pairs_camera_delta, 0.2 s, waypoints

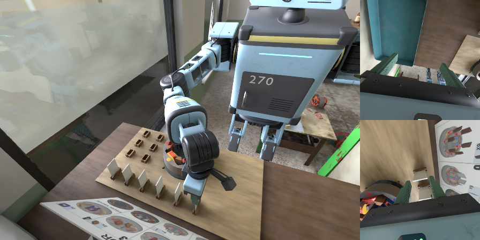R 56 226 517, 5 78 63, -40 59 -70, 47. L 568 106 216, 5 78 63, -92 -21 33, 110. Base. Camera 1474, -5 -78 -63

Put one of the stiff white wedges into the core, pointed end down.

R: position x=+1 y=+10 z=+8 rotation rx=+0.0 ry=-0.2 rz=-0.2 | L: position x=+0 y=+0 z=+0
